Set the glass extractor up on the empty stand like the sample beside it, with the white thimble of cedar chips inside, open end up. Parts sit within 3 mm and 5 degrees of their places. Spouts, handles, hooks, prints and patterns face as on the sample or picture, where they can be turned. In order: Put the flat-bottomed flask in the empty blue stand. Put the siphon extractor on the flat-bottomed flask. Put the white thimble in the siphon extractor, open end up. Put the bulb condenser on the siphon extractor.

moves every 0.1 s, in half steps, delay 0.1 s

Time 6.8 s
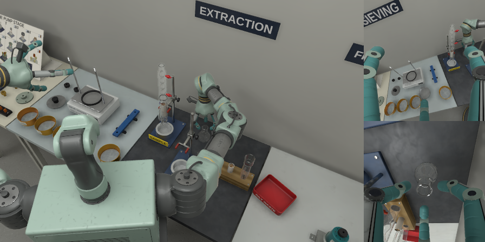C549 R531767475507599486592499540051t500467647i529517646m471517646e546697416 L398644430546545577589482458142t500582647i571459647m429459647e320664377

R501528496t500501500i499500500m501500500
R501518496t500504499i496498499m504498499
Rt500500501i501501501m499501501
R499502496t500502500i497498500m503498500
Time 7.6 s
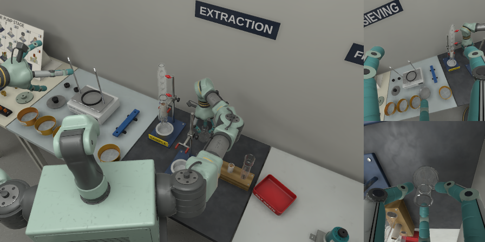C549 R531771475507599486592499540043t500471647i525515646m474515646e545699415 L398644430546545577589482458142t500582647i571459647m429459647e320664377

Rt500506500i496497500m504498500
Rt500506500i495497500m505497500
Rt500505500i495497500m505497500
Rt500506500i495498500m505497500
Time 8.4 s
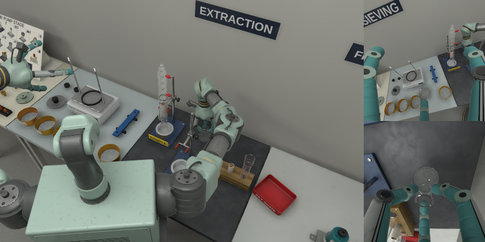C549 R531771475507599486592499540028t500479647i519511647m480512647e545699415 L398644430546545577589482458142t500582647i571459647m429459647e320664377

R501484496
R501470494500498500500i493496497m507496497
R500446488500494498500
R502426479497486496500
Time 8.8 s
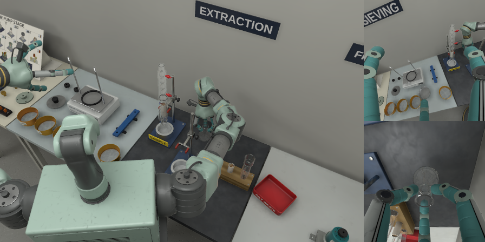C549 R531767474508599486591499542027t500480647i519511647m481511647e547697415 L398644430546545577589482458142t500582647i571459647m429459647e320664377

R506404464495478495500
R507392452493468493500
R507384440490462492500e546428485
R507380436488458490500e540418485
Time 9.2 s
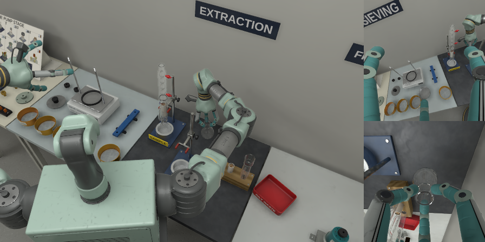C549 R532752468513598485584497554027t500480647i519511647m481511647e553689413 L398644430546545577589482458142t500582647i571459647m429459647e320664377

R508380431488456490500e536406485
R508378431488456490500e529394482
R508378431488456490500e521390482
R508376431488456490500e516384477
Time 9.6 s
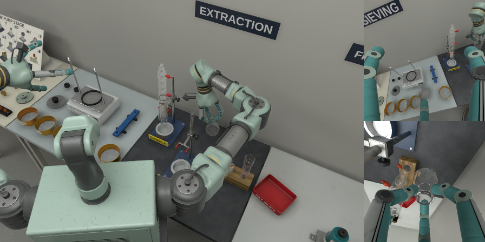C549 R534728455525596484564496577027t500480647i519511647m481511647e563668408 L398644430546545577589482458142t500582647i571459647m429459647e320664377

R506378432488454490500e509378472
R503384430488454490500e504384469
R491400430488456488500e495404474
R475424431488456488500e485418482
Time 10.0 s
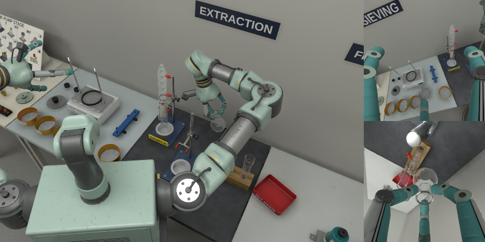C549 R535710445534593486542498591027t500480647i519511647m481511647e565652404 L398644429546545577589482458142t500582647i571459647m429459647e320664377

R445460431488456488500e468442504
R420490431488456490500
R401516429490456490500
R393530428490456490500
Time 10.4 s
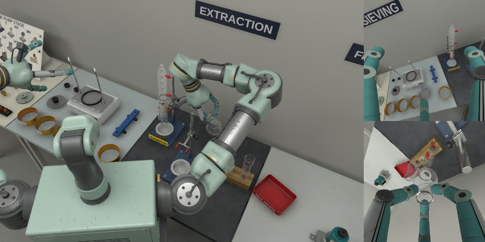C549 R523704431545589491513503599027t500480647i519511647m481511647e559640405 L398644429546545577589482458142t500582647i571459647m429459647e320664377

R389536427490456490500
R389538427488456490500
R389536427488456492500e380528569
R389536427488456492500e368536565
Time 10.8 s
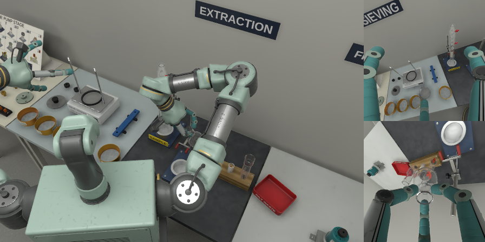C549 R506710420552586499489508599027t500480647i519511647m481511647e546641413 L398644430546545577589482458142t500582647i571459647m429459647e320664377

R389536427488456492500e352540558
R391536426488456490500e340540548
R391536428490456490500e334540535
R396538430490456492500
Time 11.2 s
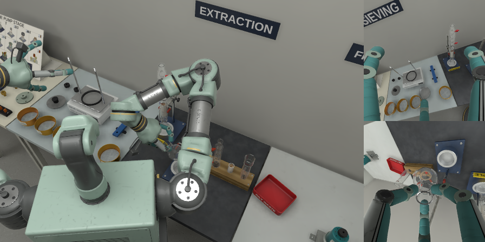C549 R484718406557582509460518590027t500480647i519511647m481511647e512649426 L398644430546545577589482458142t500582647i571459647m429459647e320664377

R414544443490456492500t500505498i494496497m506496497
R440552460488458492500m507495497
R484564489488456490500m506496497
R521576514488456490500m507495497
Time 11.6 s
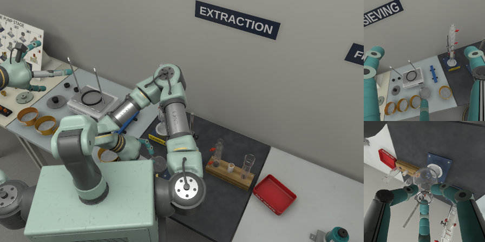C549 R471727399558579519439526575027t500479647i519511646m481511647e490656426 L397644429546544577589482458142t500582647i571459647m429459647e320664377

R554586537490456490500i493496497e522534510
R570592548490456492500
R575590551490456492500t500506498
R570584550490458492500
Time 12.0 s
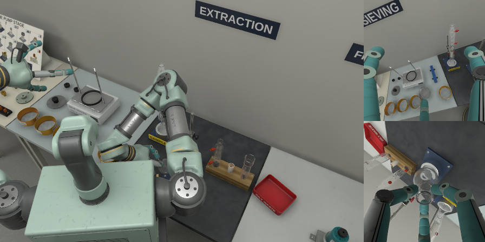C549 R481744407556577530423535553027t500479647i519511646m481511647e495662428 L398644430546545577589482458142t500582647i571459647m429459647e320664377

R558570540493466493500
R546554530495474495500
R528530517497484496500e519514503
Re513510502
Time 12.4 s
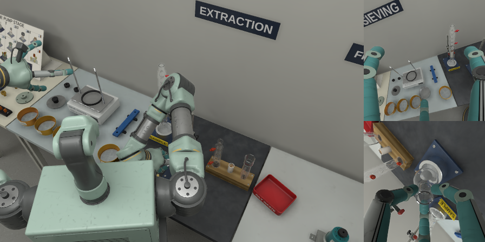C549 R490755414553577537416540537027t500479647i519511646m480511647e500666428 L398644429546544577589482458142t500582647i571459647m429459647e320664377

Rt500505498i495496498m506496497
Rt500504498i496497499m505497498
R502498498
hold
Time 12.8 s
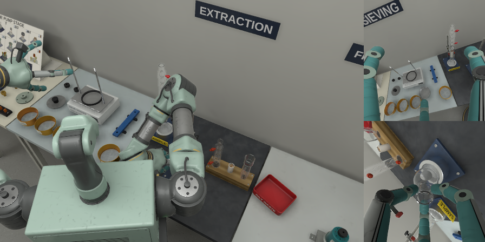C549 R490755414553576537416540536028t500479647i519511647m481511647e500666429 L398644430546544577589482458142t500582647i571459647m429459647e320664377

Ri495497498
R504496497
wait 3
R507502505
R512508512
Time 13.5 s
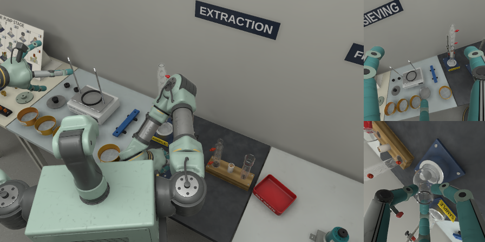C549 R490755414553576537416540536028t500479647i519511647m481511647e500666429 L398644430546545577589482458142t500582647i571459647m429459647e320664377

R518516519
R516522519500500502500
R513528516499500504500
R510528508497500507500
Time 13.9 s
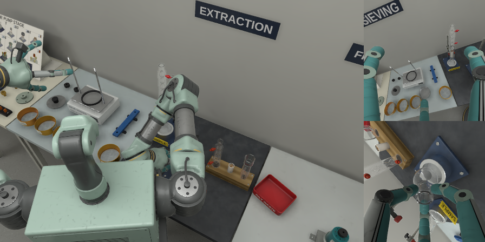C549 R492757417553577537416540537028t500479647i519511647m481511647e503667429 L398644430546545577589482458142t500582647i571459647m429459647e320664377

R509528504495500507500
R511524502495500507500t500504499i496498499m504497499
R513516504495500507500t500501500i499499500m501499500
R518508507t500499500i501500500m499500500
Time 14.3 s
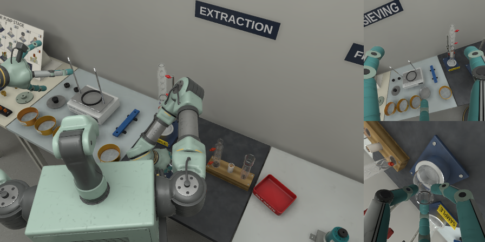C549 R494763419550579535415538536028t500479647i519511647m481511647e508670429 L398644430546545577589482458142t500582647i571459647m429459647e320664377

R520500509t500498500i502501500m498501500
R522498510t500497499i503502499m498501499
R520498511i502501500
R520500511
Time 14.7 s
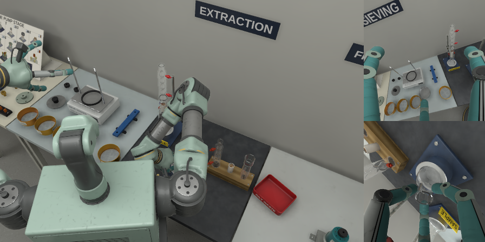C549 R497764421548581534414537535032t500477647i521512647m479512647e513670429 L398644430546545577589482458142t500582647i571459647m429459647e320664377

R520500509t500499500
R520500507e526502497
R517500505
R513500504
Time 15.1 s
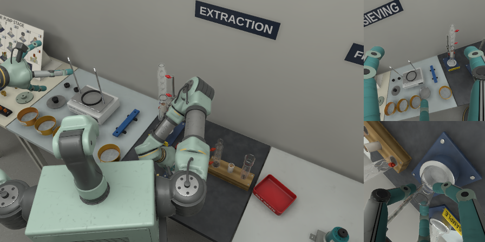C549 R500764423548581534414537535035t500475646i523512647m478512646e516669428 L398644430546545577589482458142t500582647i571459647m429459647e320664377

R509500502
Ri499500499
hold
hold
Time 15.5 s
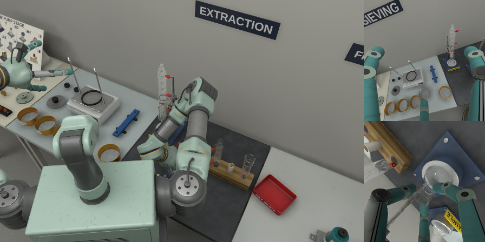C549 R502765423548581534414537535035t500475647i523512647m478513646e518669428 L398644429546545577589482458142t500582647i571459647m429459647e320664377

Rt500497500i502502500m498502500
Ri503503500
hold
Ri501501500
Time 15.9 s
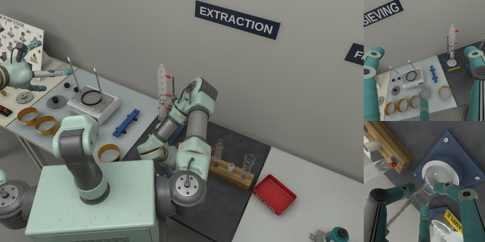C549 R502765424548581534414537535040t500472647i524514646m476514646e518669428 L398644430546545577589482458142t500582647i571459647m429459647e320664377

R499490496t500495500i504502500m495502500
R495476493
R486456488
R477438484500504502500
R464426482503512504500t500492500i507504500m494504500
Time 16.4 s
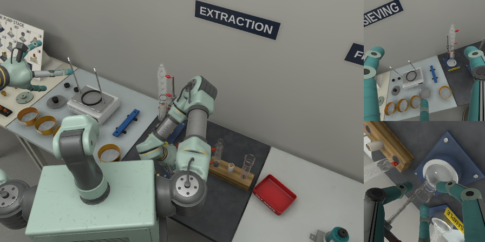C549 R500762423548581534414537535049t500467647i528516646m472516647e517667428 L398644430546545577589482458142t500582647i571459647m429459647e320664377

R452420482503522506500t500492500i507504500m493504500
R442420482503530508500e475460496
R436420483505538507500e473468497
R448426485506542509500
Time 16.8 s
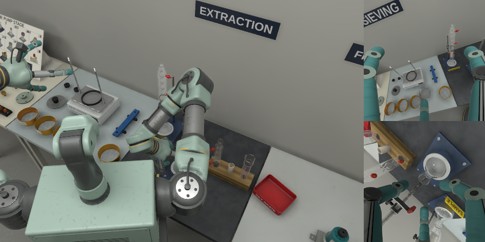C549 R492748420549582530417533545063t500460647i534520647m466520647e513658427 L398644429546545577589482458142t500582647i571459647m429459647e320664377

R473436485508544509500
R512446486506544511500
R550456487508546511500
R583466485506546511500
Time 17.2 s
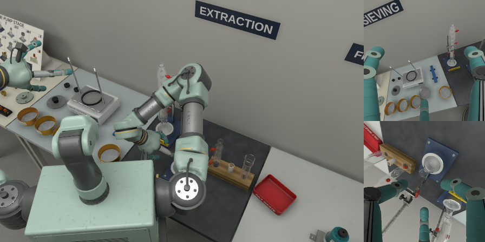C549 R486736417551584520430527567065t500459647i535520646m465520647e514653426 L398644430546544577589482458142t500582647i571459647m429459647e320664377

R601472486508546511500e628494468
R607474484506544509500e634494457
R607474484508544509500e639496446
R607474484506544509500
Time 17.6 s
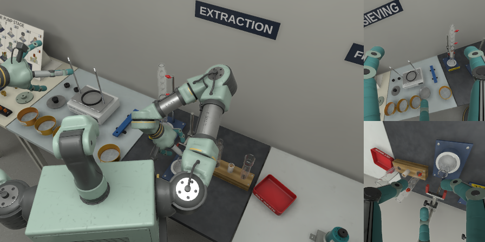C549 R502731415549587509450519585065t500459647i535520646m465520647e535651421 L398644430546544577589482458142t500582647i571459647m429459647e320664377

R607472484508544509500
R609474484506544509500
R607474484508544509500
R607476486508546509500
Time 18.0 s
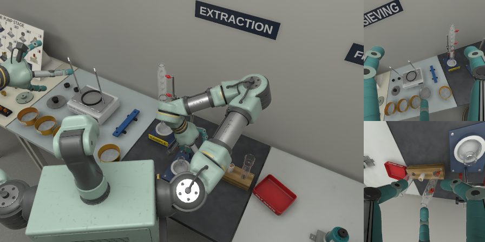C549 R521727412545589500474513596065t500459647i535520646m465520647e560650407 L398644430546544577589482458142t500582647i571459647m429459647e320664377

R606480489508546509500
R605490495506546509500
R604502501506544509500
R601518508508544509500
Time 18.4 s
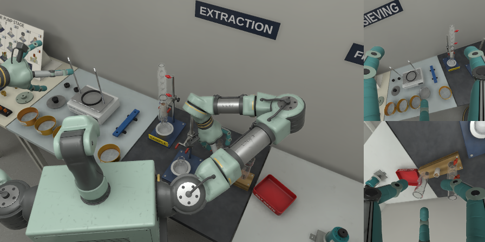C549 R540723410538592491502509600065t500459647i535520646m465520647e579652387 L398644429546544577589482458142t500582647i571459647m429459647e320664377

R600530514508544509500
R597538517508544509500
R595538519508542509500
R584536515507538507500
